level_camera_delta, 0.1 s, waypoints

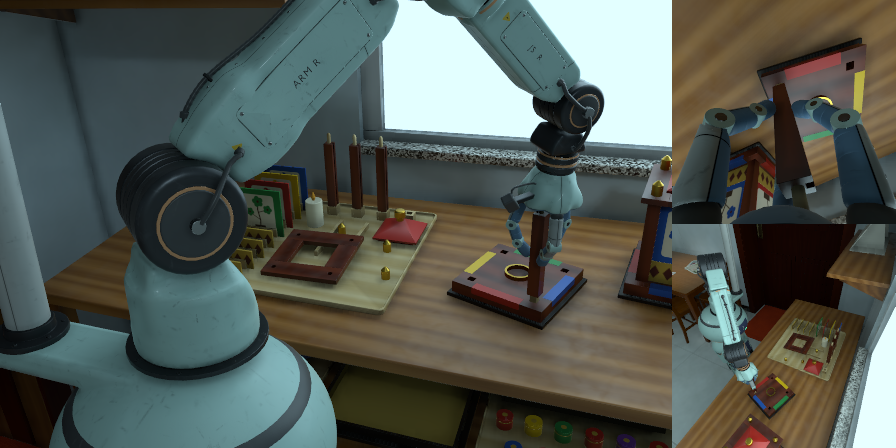R 295 532 925, -7 100 6, -5 -7 100, 20, tips 0 -19 146, 16 8 146, -15 9 146. Base. Camera 660, -3 45 89, 100 6 0

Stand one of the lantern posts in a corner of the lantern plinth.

R500509500500499499484t500507497i495496498m505495497 B500500500
